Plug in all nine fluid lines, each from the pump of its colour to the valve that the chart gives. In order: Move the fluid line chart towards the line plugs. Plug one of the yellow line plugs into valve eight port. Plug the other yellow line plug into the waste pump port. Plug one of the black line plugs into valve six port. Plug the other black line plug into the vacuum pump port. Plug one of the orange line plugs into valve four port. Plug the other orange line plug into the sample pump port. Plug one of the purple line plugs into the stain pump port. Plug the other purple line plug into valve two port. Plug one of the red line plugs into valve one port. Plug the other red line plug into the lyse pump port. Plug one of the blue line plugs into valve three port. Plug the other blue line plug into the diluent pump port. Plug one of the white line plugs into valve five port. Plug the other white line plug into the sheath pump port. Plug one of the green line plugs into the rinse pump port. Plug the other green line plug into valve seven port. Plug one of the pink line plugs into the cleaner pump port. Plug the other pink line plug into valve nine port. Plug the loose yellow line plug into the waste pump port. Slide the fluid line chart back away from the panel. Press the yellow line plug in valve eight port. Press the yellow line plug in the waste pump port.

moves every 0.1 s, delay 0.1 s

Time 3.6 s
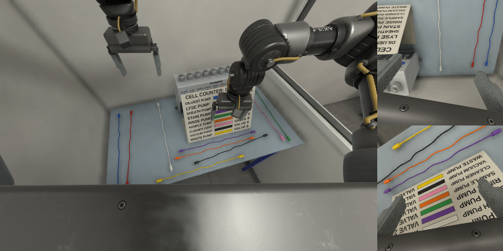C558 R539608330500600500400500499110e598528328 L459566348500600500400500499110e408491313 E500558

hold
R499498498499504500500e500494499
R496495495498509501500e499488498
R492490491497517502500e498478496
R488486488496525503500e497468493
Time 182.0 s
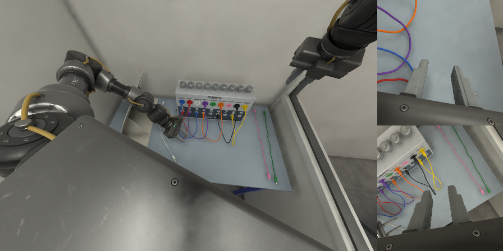C558 R582564333516594530588500453024e607484264 L494661329560576474460500408036e405567353 E528558

L466532472498532497500e512515501
L464529473498530498500e516512503
L469522478498523498500
L479515486498515498500
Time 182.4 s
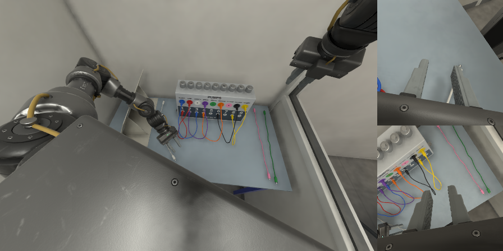C558 R582563333516594530588500453024e607484264 L481673318547572449426500433036e409573354 E528558

L489508493499508498500
hold
hold
hold
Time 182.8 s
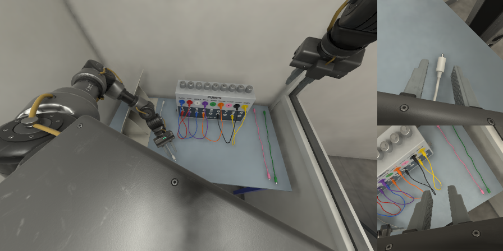C558 R582564333516594530588500453024e607485264 L475678314541570441417502444036e411575354 E528558

hold
hold
L501499500
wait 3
L502506494499500501486
L503511490
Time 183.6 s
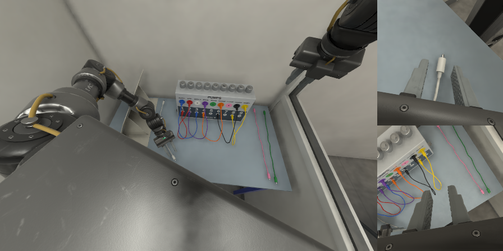C558 R582564333516594530588500453024e607485264 L476677315541570441417501444036e411575354 E528558

L503514489
L503513492
L502510496500500500500
L500507499
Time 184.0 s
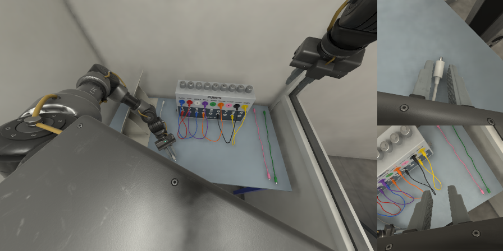C558 R582564333516594530588500453024e607485264 L477682311540570441417500444022e414579353 E528558

L500505500
L500505499
hold
L500502500
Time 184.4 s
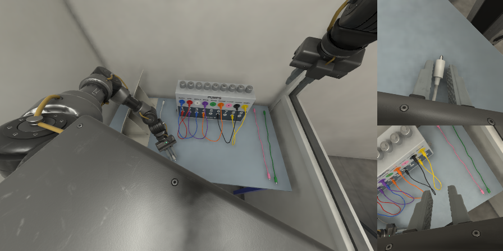C558 R582564333516594530588500453024e607484264 L477685310540570441417500444022e415581353 E528558

L500502500500500500478
hold
hold
hold
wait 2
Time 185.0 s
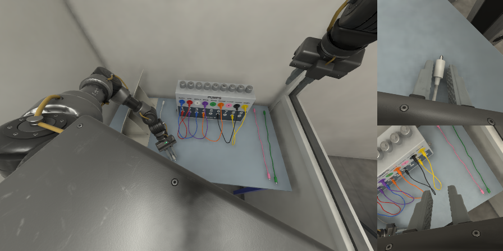C558 R582564333516594530588500453024e607485264 L477685311540569440417500444022e415581353 E528558

hold
hold
hold
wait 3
L503491496502501502500
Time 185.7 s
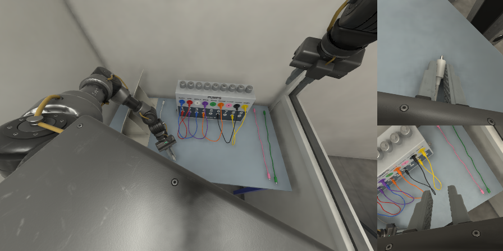C558 R582564333516594530588500453024e607485264 L477685311540569440417500444012e415581353 E528558

L507480491503501503500
L516471478503497503500
L524470465503493503500
L532476453502488503500e507509499
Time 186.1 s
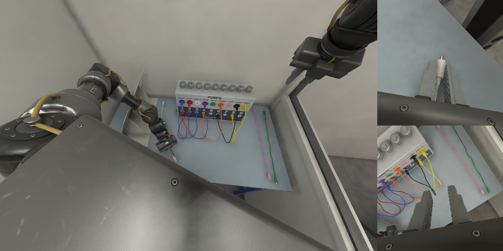C558 R582564333516594530588500453024e607484263 L480678307538572443417499444013e414578354 E528558

L539484449500484502500e517521497
L546490451499481503500
L551490460499479504500
L553487476500476504500
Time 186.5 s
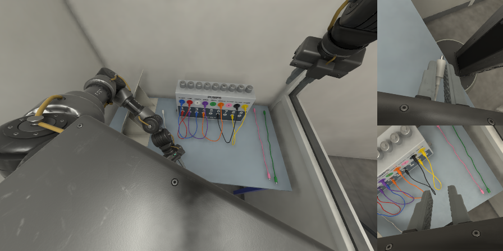C558 R582563333516594530588500453024e607484264 L494671289545575452430497429013e420584353 E528558

L553481495501474503500
L548475518503473502500
L542470535504473501500e530486511
L533468547503473501500
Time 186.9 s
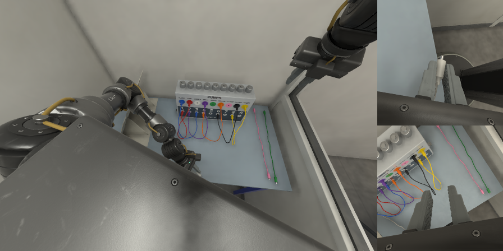C558 R582563333516594530588500453024e607484264 L514664285555578470458495410013e434592352 E528558

L527467552502473500500
L522468556502473500500
L518469557502474499500
L516471559502474499500e515457515
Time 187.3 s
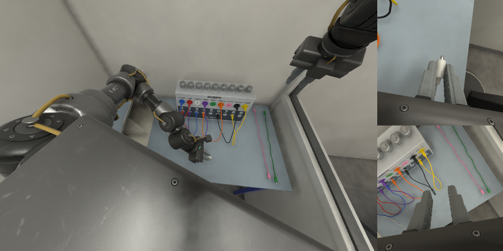C558 R582563333516594530588500453024e607484263 L526651304561579494493497400013e441580358 E528558

L514473561501474499500e516456512
L513475562501474499500e518456510
L511478563500474499500e517460506
L510482563500474500500
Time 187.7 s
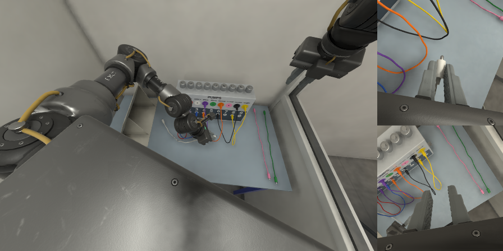C558 R582563333516594530588500453024e607484264 L531641328561577516528498404013e446564363 E528558

L508488562499473502500
L507498557497472504500
L506511551496470504500
L504529542498468503500
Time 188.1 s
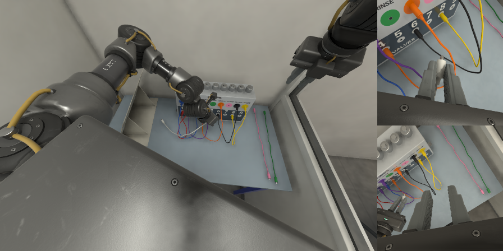C558 R582563333516594530588500453024e607484263 L535635352550579535560498420013e455552364 E528558

L502544532500468501500e543527488
L500554524504468500500e546541483
L499556520507469499500
L499552517510471498500
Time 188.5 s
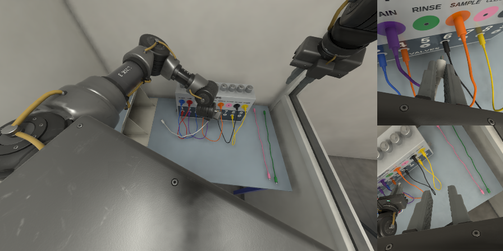C558 R582563333516594530588500453024e607484263 L536650367530580552588498452013e470560360 E528558

L498542517511474498500
L498527513509481499500
L498514508506488500500
L499506503
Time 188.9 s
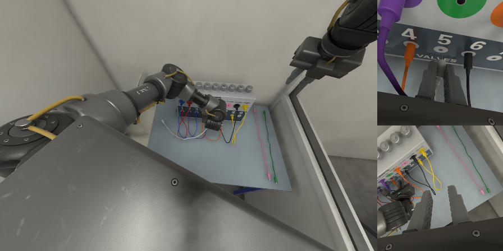C558 R582563333516594530588500453024e607484264 L536666374511572569599500485013e483578350 E528558

L500503500501498500500
L499501500
hold
hold
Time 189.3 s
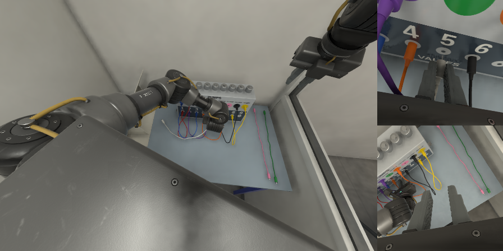C558 R582563333516594530588500453024e607484264 L536668375507570571600500490013e485581348 E528558

hold
L500500500
L500500501
L501500502
L501500504
L501499505
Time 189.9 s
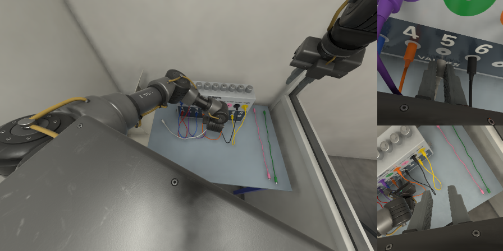C558 R582563333516594530588500453024e607484264 L536668375507570571600500490013e485581348 E528558

L501499506
L500500506
L500500506
L501500507
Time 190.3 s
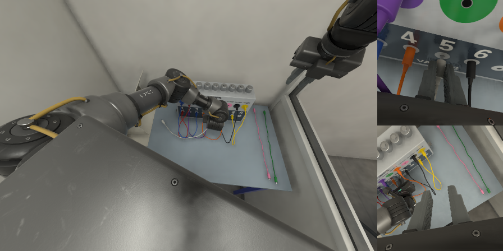C558 R582563333516594530588501453024e607484264 L536668377507570571600500490013e485580348 E528558

L501500508
L501500510501500500500
L501500511
L501500512
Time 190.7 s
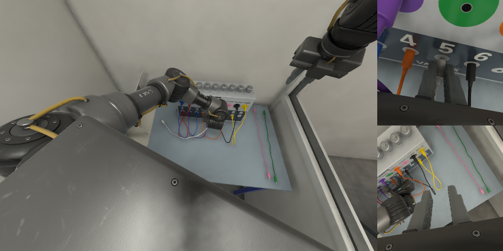C558 R582563333516594530588501453024e607484264 L536668379507570571599500490013e485580349 E528558

L501500513
L502500514
L501500514
L502500515
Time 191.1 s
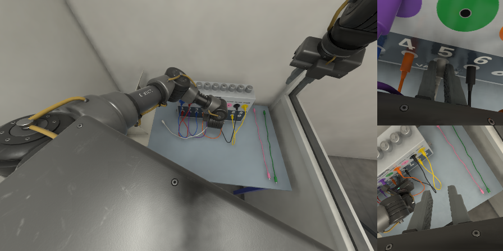C558 R582563333516594530588501453024e607484264 L536668380507570571599501490013e485579350 E528558

L501500516
L501503504499500500500
L501502504501500500500
hold
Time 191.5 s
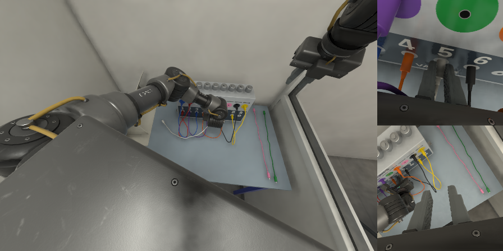C558 R582563333516594531588501453024e607485265 L536668380507571570599501490013e485579350 E528558

L501501504500500499500
hold
hold
hold
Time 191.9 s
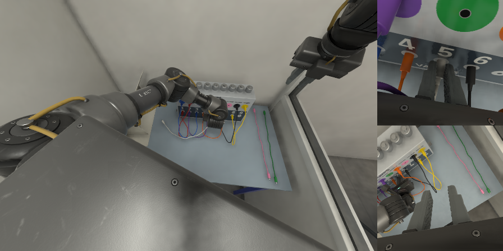C558 R582563333516594530588501453024e607484264 L536668380507570571599501490013e485579350 E528558

L499500501501500499500
L499499498
L498499498
hold
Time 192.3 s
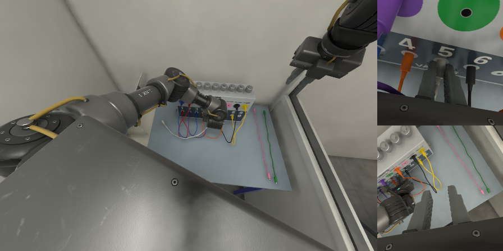C558 R582563333516594530588501453024e607484263 L536667379508569572599500490013e484579349 E528558

hold
L499499499
hold
hold
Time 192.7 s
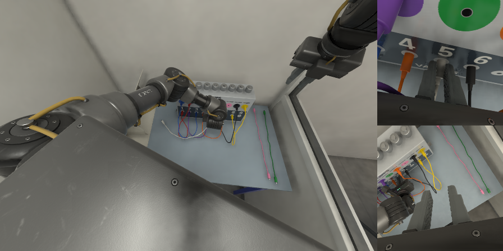C558 R582563333516594530588501453024e607484263 L536668379508569572599500490013e484579349 E528558

hold
L499499498500500500512
hold
hold
hold
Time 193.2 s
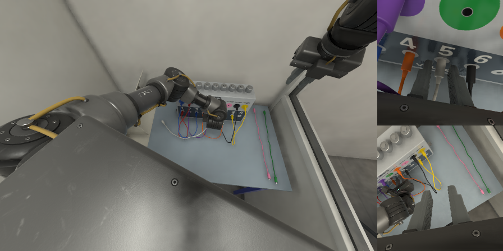C558 R582563333516594530588501453024e607484264 L536667379508569572599500489025e484579349 E528558

L500500500
L499495496
L498488490
L498483484498502501500
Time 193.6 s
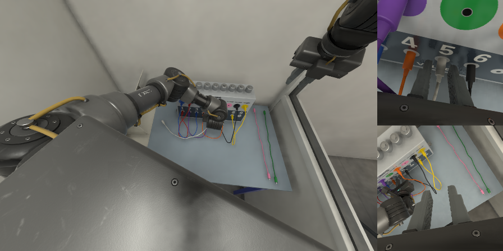C558 R582563333516594530588501453024e607484263 L535666377508569572599500489025e484579349 E528558

L499481480495505501500
L500474476490509501500e490476514
L500464474486513502500e489455520
L498454478485515502500e490433521
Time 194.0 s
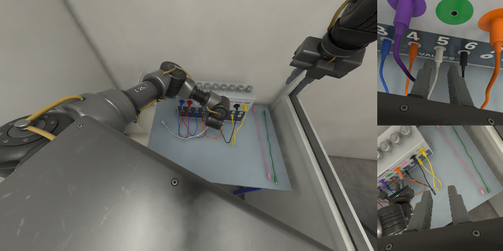C558 R582563333516594530588501453024e607484264 L535657369513576564598499481025e482575352 E528558

L494449484487514502500e486429518
L483451492492510501500e476441516
L472457498496506500500e469452513
L455469504498500500500e464459511
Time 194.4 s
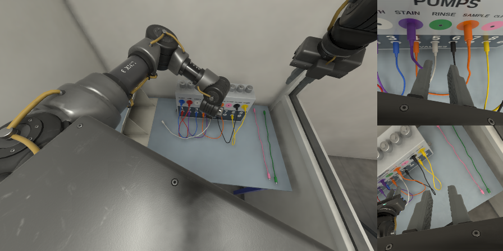C558 R582563333516594530588501453024e607484264 L531638364521584550594497465025e476551359 E528558

L442479506499495501500e461469509
L433490507499490501500e458482508
L430497507499486501500e461487506
L428505507499482501500e468486503
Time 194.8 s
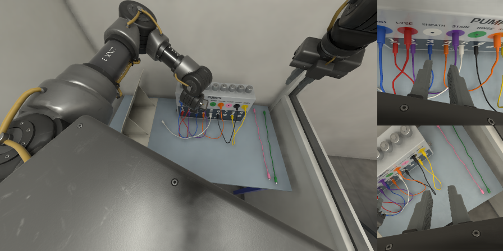C558 R582564333516594530588501453024e607484264 L509631366517584551596497472025e461539363 E528558

L431510507499480502500e472493502
L433520506499478502500e475506502
L438527507500476501511
L446539507501475501500
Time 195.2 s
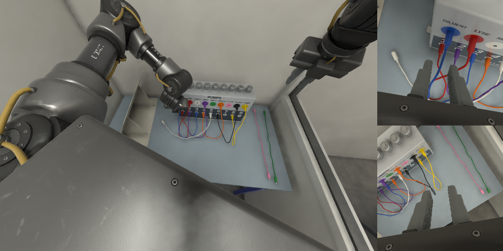C558 R582563333516594530588501453024e607484264 L482636369502585552600498499025e448537365 E528558

L453548509502475501500
L462554508503476502500
L467557507503476502500
L471557505503476502500e511546494
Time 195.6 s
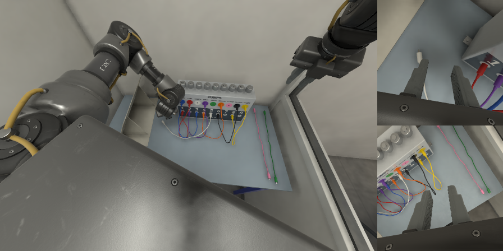C558 R582563333516594530588500453024e607484263 L465655372483584552595499533036e444551365 E528558

L476553503503478501500
L483541502502483501500e502535493
L488529500501489500500e494529493
L494514501500494500500e491516496
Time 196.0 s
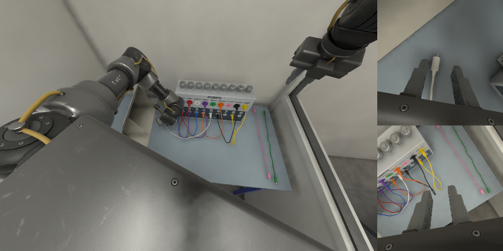C558 R582563333516594530588501453024e607484263 L456674373467582548582499557036e447568362 E528558

hold
L500500500
hold
hold
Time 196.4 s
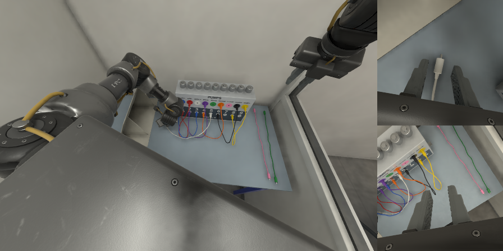C558 R582563333516594530588500453024e607484264 L455677373466582547580499560036e445573361 E528558

L498506502500501500486
L496512505500502500500e491509497
L495515505500502500500e488513496
L497513504e488513496
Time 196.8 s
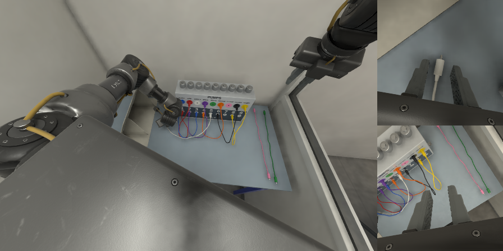C558 R582564333516594530588501453024e607485264 L454680374466582547581499559026e444574361 E528558

L499511502e492511496
L500507501e495509496
L500504500
hold
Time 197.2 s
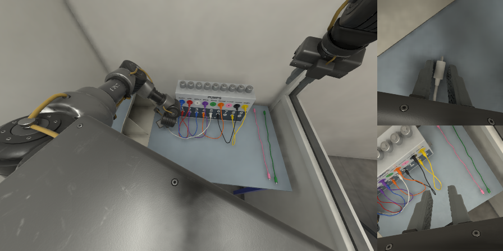C558 R582563333516594530588500453024e607484264 L453684375467582547581499558022e441579359 E528558

hold
L500499499500501500492
hold
hold
L500500500
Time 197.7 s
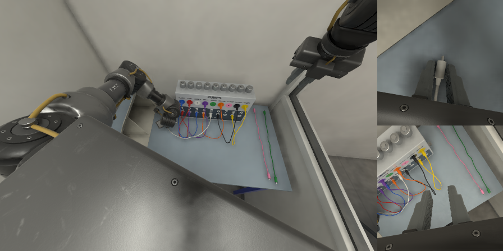C558 R582563333516594530588500453024e607484264 L453684375467582548582499558014e440579359 E528558

hold
hold
L500500500
hold
hold
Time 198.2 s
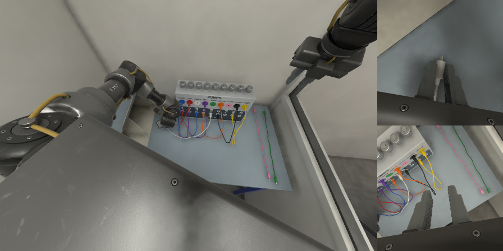C558 R582563333516594530588500453024e607484264 L453684375467582548582499557014e440579359 E528558

hold
hold
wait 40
L500502500
L500503500
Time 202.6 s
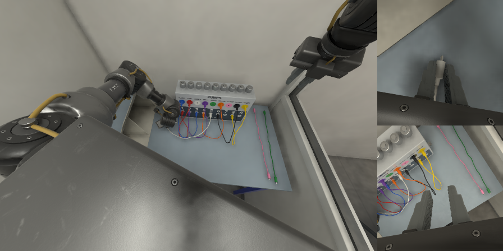C558 R582563333516594530588500453024e607484264 L453684375467582548582499557014e440579359 E528558

L500504500
L500504500e496505498
Le495505498
hold
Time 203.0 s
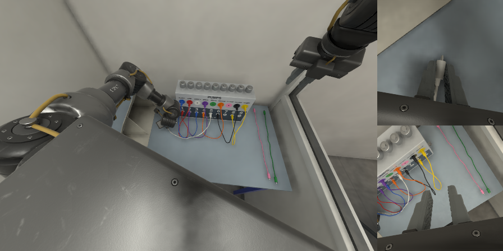C558 R582563333516594530588501453024e607484264 L453685375467581548582499557014e440580359 E528558

L500503500500500500493
L500503500500500500493
L500503500500500499493
hold
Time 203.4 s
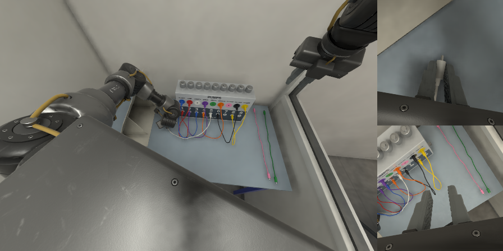C558 R582563333516594530588501453024e607484264 L453685375467581548582500557013e439581358 E528558

hold
hold
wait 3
L501490500499502500500
L504475500499505499500
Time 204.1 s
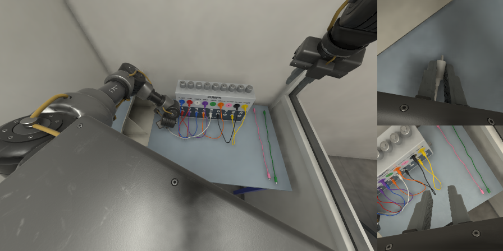C558 R582563333516594530588501453024e607484264 L453685375467581548582499557013e439581358 E528558

L510455502498510499500
L517444501497513498500
L525437501496517498500e489451512
L530438500496518498500e497447511
